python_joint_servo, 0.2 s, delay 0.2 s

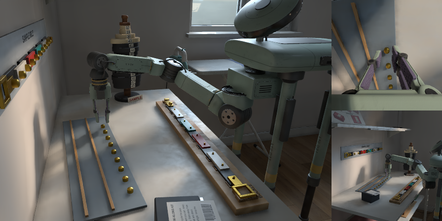R joints 57 111 -83 77 -70 101 113, 772 -158 54, 0 0 -100, -100 0 0, 27. Torso joints 447. Base. Camera 809 947 514, -26 -89 -37, -96 27 2
arm.servo_j([1.001, 1.944, -1.455, 1.343, -1.230, 1.764, 1.970])
arm.gripper.move(0.027)
torso.move(0.447)
base.move(0.000, 0.000, 0.000)

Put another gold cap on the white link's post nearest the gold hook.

arm.servo_j([1.008, 1.929, -1.465, 1.364, -1.240, 1.743, 1.979])
